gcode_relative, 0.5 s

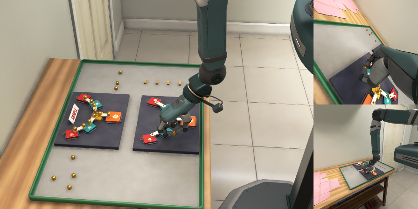R 470 158 51, 0 1 -100, 95 32 0, 2, tips 17 34 106, 18 58 107, 6 43 69. Base. Camera 429 1045 945, 8 -75 -66, -100 -10 -1

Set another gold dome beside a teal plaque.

G91 G1 X24.3 Y-40.6 Z-13.0 A0.0 B0.1 C-5.6 S0.0
